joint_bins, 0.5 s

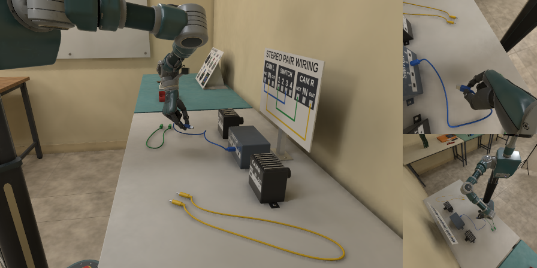R joints 82 27 -115 88 -97 82 71, 510 -155 91, 47 -35 -81, -88 -9 -47, 0, tips 26 52 118, 21 72 127, 5 40 64, -10 38 58, -21 38 54. Torso joints 802. Base. Camera -256 -862 463, 72 59 -37, 64 -77 0

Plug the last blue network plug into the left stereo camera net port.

130 141 119 157 65 87 128 0 128 128 128 128 128 128 128 128 128 128 128 128 128 128 128 128 128 128 128
